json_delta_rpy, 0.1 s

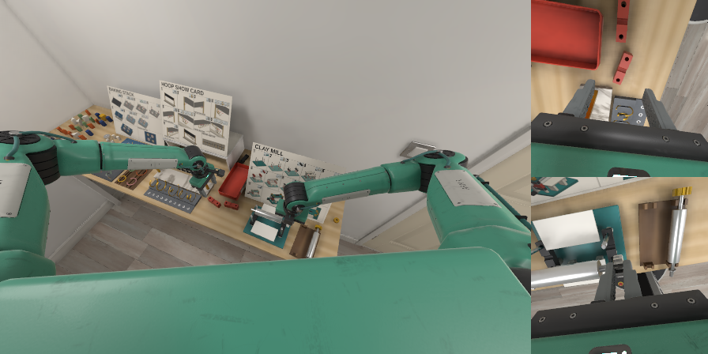R 388 -117 153, 0 -1 -100, -44 -90 1, 11. L 572 226 145, 0 -1 -100, -89 45 0, 68. Base. Camera 129 -5 839, 58 -4 -82, -6 -100 0

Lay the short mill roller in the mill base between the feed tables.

{"right": {"grip": 0.00}}
